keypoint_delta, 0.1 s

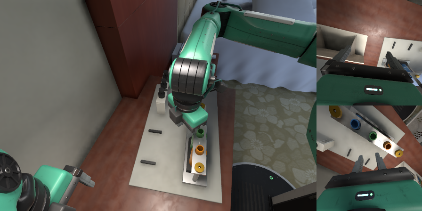R 51 430 253, 1 100 -1, 51 -1 -86, 38. L -191 353 24, 0 100 0, 26 0 97, 110. Camera 1414, -6 78 63, 100 7 0

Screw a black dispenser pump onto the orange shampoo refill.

R489503537483499489514500516 L500500500500500501500500501
